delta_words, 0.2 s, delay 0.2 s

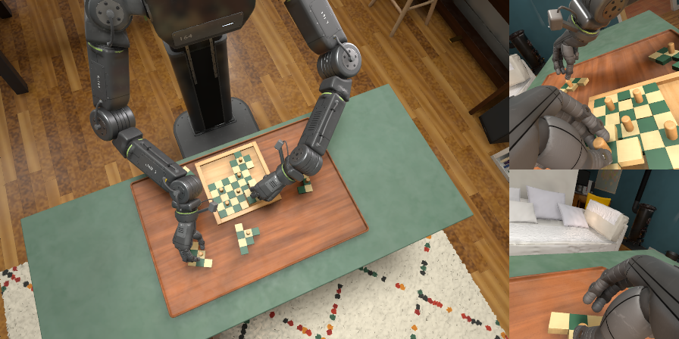R -138 951 79, 34 86 -39, -45 -22 -87, 22, tips 12 22 105, 20 57 105, 6 57 105, -8 34 56, -18 32 50. L 31 935 269, -29 95 13, 71 12 70, 6, tips 13 -29 105, 21 -47 105, 5 -48 106, -8 -34 53, -18 -33 48. Base. Camera 1008, 3 94 33, 100 -3 0

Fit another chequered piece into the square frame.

R right 0 close 1t500500500m500500500r500500500l500500500 L right 1 down 21 tipnear 1 tipright 1 close 6t500495499i499503499m500502499r500500500l500500500 B500500500
